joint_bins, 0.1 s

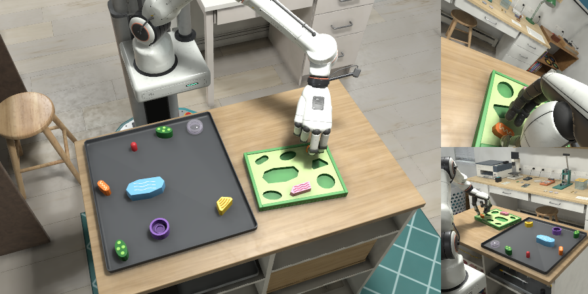R joints -42 36 81 -60 66 72, 634 378 928, 0 0 -100, 89 -45 0, 26, tips 22 43 177, 34 90 178, 9 90 179, -14 58 87, -31 57 78. Torso joints 475. Base. Camera 1370 -208 2040, -58 21 -79, 33 94 0

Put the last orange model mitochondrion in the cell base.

130 125 129 125 140 134 53 127 127 128 128 130 128 128 130 128 128 128 129 128 128 128 128 128 128 128
